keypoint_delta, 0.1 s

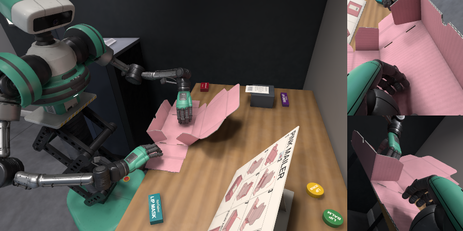R -152 633 619, 46 78 44, 56 -63 54, 65, tips 15 7 124, 21 87 126, 4 87 125, -12 87 121, -27 89 109. L -16 630 887, 1 100 4, 11 -4 99, 47, tips 15 -16 124, 21 -78 125, 4 -78 125, -13 -79 121, -27 -81 109. Base. Camera 649, -5 57 82, 100 9 0

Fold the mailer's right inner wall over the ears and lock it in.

R508474506489511485514501493t500492500i500508500m500508500r500509500l500506498 L497522496500495520497502505t500500500i503485501m500500500r500500500l499501500 B500500500
